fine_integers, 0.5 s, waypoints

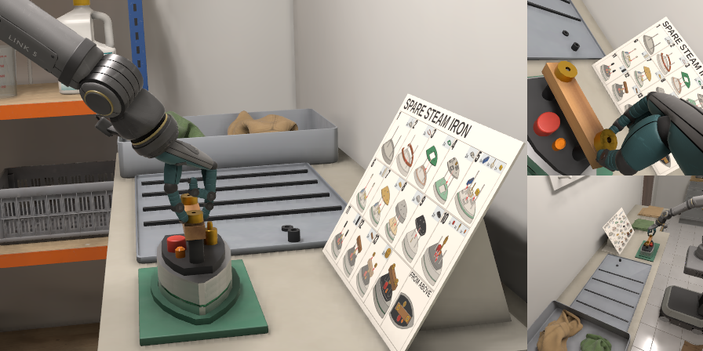R 509 -57 149, 0 0 -100, 94 33 0, 11, tips 11 23 104, 13 55 106, 6 38 53. Base. Camera 453 -1154 467, 14 96 -24, 99 -15 -4
50928,-5694,14887,18160,25580,-22,1091,1084,2261,10381,1297,5469,10560,553,3755,5322,0,0,0

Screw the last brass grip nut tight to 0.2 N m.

50795,-5512,14860,22867,21478,-38,0,1565,3536,10042,1448,4285,10205,550,3712,5348,-3,4,1
